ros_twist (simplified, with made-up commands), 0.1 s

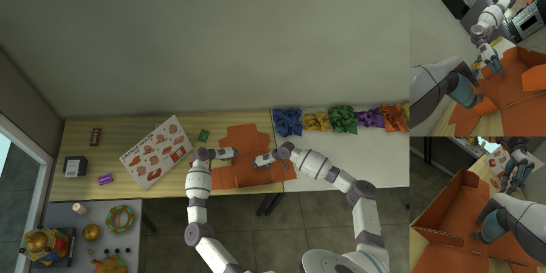R 760 -68 824, 0 1 -100, 21 98 1, 9, tips 22 37 153, 23 79 155, 8 55 93. L 842 95 898, 13 -46 -88, -6 88 -47, 7, tips 24 -41 151, 23 -83 155, 9 -54 92. Base. Camera 130 401 2578, 47 -8 -88, -20 -98 -1

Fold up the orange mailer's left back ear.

right_twist: {linear: {x: 0.000, y: 0.000, z: 0.000}, angular: {x: 0.00, y: 0.00, z: 0.00}}
right_gripper: {position: 0.014}
right_thumb: {thumb_x: 0.000, thumb_y: 0.000, thumb_z: 0.000}
right_index: {index_x: 0.000, index_y: 0.000, index_z: 0.000}
right_middle: {middle_x: 0.000, middle_y: 0.000, middle_z: 0.000}
left_twist: {linear: {x: -0.009, y: -0.091, z: -0.010}, angular: {x: 0.18, y: 0.02, z: 0.00}}
left_gripper: {position: 0.011}
left_thumb: {thumb_x: -0.003, thumb_y: 0.020, thumb_z: 0.008}
left_index: {index_x: 0.000, index_y: 0.000, index_z: 0.000}
left_middle: {middle_x: 0.000, middle_y: 0.000, middle_z: 0.000}
cmd_vel: {linear: {x: 0.000, y: 0.000}, angular: {z: 0.00}}
